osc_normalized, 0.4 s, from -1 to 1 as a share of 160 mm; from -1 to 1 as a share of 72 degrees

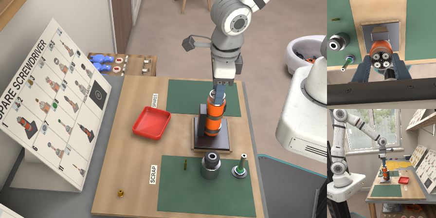R 342 279 180, 0 0 -100, 37 -93 0, 40. Camera 201 911 734, 31 -65 -70, -90 -43 1

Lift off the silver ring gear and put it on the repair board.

[0.025, -0.040, 0.158, 0.000, 0.000, 0.000, 0.45]
